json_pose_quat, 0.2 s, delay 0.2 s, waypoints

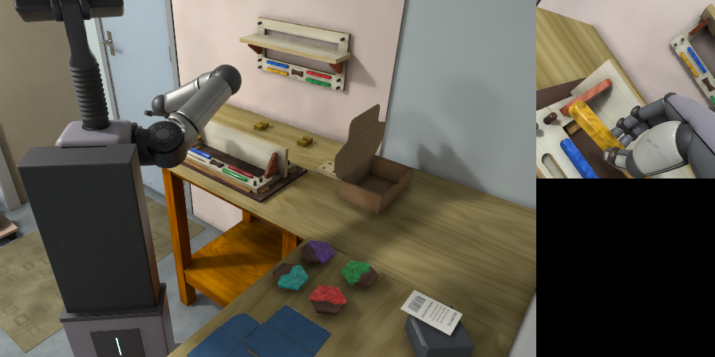R 542 -170 1013, 18 -12 -98, 81 -55 22, 8, tips 13 28 105, 20 48 105, 5 48 105, -8 36 47. Base. Camera -969 -329 1728, 85 -8 -53, -9 -100 1
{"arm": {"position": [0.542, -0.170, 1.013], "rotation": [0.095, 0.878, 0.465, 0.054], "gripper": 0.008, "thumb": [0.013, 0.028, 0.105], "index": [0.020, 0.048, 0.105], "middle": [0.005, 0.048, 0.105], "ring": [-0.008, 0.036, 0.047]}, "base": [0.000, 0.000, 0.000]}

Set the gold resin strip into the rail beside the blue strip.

{"arm": {"position": [0.519, -0.186, 0.940], "rotation": [0.120, 0.915, 0.381, 0.052], "gripper": 0.000, "thumb": [0.014, 0.042, 0.099], "index": [0.018, 0.041, 0.103], "middle": [0.005, 0.041, 0.102], "ring": [-0.008, 0.035, 0.048]}, "base": [0.000, 0.000, -0.001]}
